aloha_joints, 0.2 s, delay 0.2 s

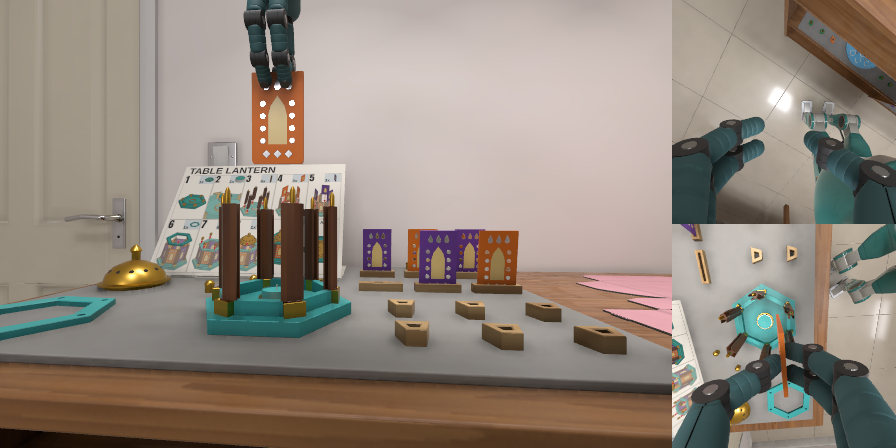R joints 146 53 -86 70 -58 108 82, 515 -116 292, -3 2 -100, -86 50 4, 0, tips 0 -8 144, 12 6 146, -12 7 146. L joints 155 106 -92 122 -54 110 -37, 327 324 235, 0 0 -100, 0 -100 0, 35, tips 0 27 145, 12 -25 146, -12 -25 146. Torso joints 403. Base. Head -25 0. Camera 180 -37 123, 91 -42 0, -42 -91 0
[2.704, 1.842, -1.597, 2.133, -0.936, 1.922, -0.641, 0.28, 0.000, 0.027, 0.145, 0.012, -0.025, 0.146, -0.012, -0.025, 0.146, 2.544, 0.930, -1.507, 1.224, -1.005, 1.889, 1.436, 0.00, 0.000, -0.008, 0.144, 0.012, 0.006, 0.146, -0.012, 0.007, 0.146, 0.403, 0.000, 0.000, 0.000, -0.430, 0.000]

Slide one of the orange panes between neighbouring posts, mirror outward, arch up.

[2.701, 1.843, -1.599, 2.135, -0.938, 1.919, -0.644, 0.28, 0.000, 0.027, 0.145, 0.012, -0.026, 0.146, -0.012, -0.026, 0.146, 2.530, 0.919, -1.524, 1.302, -0.976, 1.820, 1.502, 0.00, 0.000, 0.015, 0.131, 0.012, -0.014, 0.136, -0.012, -0.012, 0.136, 0.403, 0.000, 0.000, 0.000, -0.429, 0.000]
